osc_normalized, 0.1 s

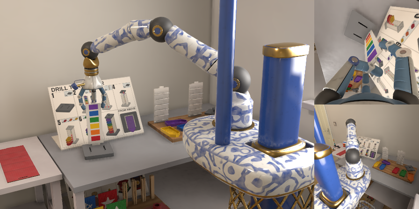R 527 386 205, 6 -2 -100, 97 -24 6, 61, tips 0 28 102, 39 19 148, -39 19 148. Base. Camera -950 909 688, 83 -47 -29, -50 -87 -2

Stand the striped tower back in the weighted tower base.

[-0.002, 0.001, -0.006, 0.000, 0.000, 0.000, 0.35, 0.000, 0.000, 0.000, 0.000, 0.000, 0.000, 0.000, 0.000, 0.000, 0.000, 0.000, 0.000]
